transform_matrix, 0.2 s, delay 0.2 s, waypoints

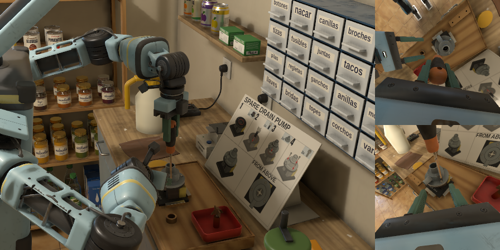R 420 -78 152, 54 65 -53, 77 -64 1, 56. L 470 -34 268, 0 0 -100, 77 64 0, 32. Base. Camera 79 -1225 877, 32 85 -42, 94 -33 3
right matrix: 0.330 0.772 0.544 0.420 0.415 -0.636 0.651 -0.078 0.848 0.011 -0.530 0.152; gripper: 0.056
left matrix: -0.640 0.768 -0.003 0.470 0.768 0.640 0.003 -0.034 0.004 0.000 -1.000 0.268; gripper: 0.032
base: 0.000 0.000 0.000

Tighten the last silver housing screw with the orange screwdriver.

right matrix: 0.331 0.772 0.543 0.420 0.415 -0.636 0.650 -0.078 0.848 0.011 -0.531 0.152
left matrix: -0.998 -0.068 -0.007 0.466 -0.068 0.998 -0.002 -0.037 0.007 -0.001 -1.000 0.268; gripper: 0.000
